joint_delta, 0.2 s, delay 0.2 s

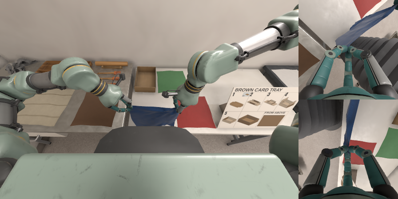R joints 120 35 -123 142 113 -69 140, 319 -139 1078, 0 7 -100, 92 -38 -3, 1, tips 0 -9 146, 6 5 147, -8 2 147. L joints 73 52 -72 142 -117 85 -31, 322 97 1078, -1 -50 -87, -8 -87 49, 0, tips 0 6 148, 8 -5 149, -5 -3 149. Torso joints 472. Base. Head 0 57. Camera 96 0 1494, 54 0 -84, 0 -100 0

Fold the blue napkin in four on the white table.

R500500500500500500500504t500514493i483488487m519491487 L500500500500500500500515t500483491i478514485m522512485 B500500500
